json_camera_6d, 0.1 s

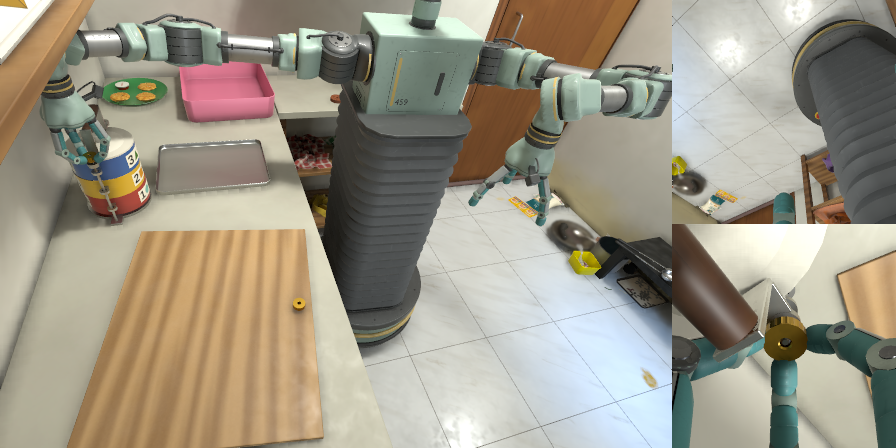R -556 -150 828, -10 72 69, 69 55 -47, 19, tips 0 -21 146, 17 13 146, -9 6 142. L 384 -55 834, -10 72 69, -98 5 -20, 142, tips 0 82 147, 71 -41 147, -71 -41 147. Base. Camera 732, 10 -72 -69
{"right": {"position": [-0.556, -0.150, 0.828], "rotation": [0.715, -0.431, 0.551, 0.692, 0.546, -0.472], "gripper": 0.019, "thumb": [0.000, -0.021, 0.146], "index": [0.017, 0.013, 0.146], "middle": [-0.009, 0.006, 0.142]}, "left": {"position": [0.384, -0.055, 0.834], "rotation": [0.182, 0.696, -0.695, -0.978, 0.054, -0.202], "gripper": 0.142, "thumb": [0.000, 0.082, 0.147], "index": [0.071, -0.041, 0.147], "middle": [-0.071, -0.041, 0.147]}, "base": [0.000, 0.000, 0.000]}

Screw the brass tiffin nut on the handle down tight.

{"right": {"position": [-0.556, -0.149, 0.827], "rotation": [0.779, -0.377, 0.501, 0.619, 0.587, -0.521], "gripper": 0.005, "thumb": [0.000, -0.008, 0.141], "index": [0.004, 0.000, 0.139], "middle": [-0.005, 0.003, 0.140]}, "left": {"position": [0.384, -0.055, 0.834], "rotation": [0.182, 0.696, -0.695, -0.978, 0.054, -0.202], "gripper": 0.142, "thumb": [0.000, 0.082, 0.147], "index": [0.071, -0.041, 0.147], "middle": [-0.071, -0.041, 0.147]}, "base": [0.000, 0.000, 0.000]}
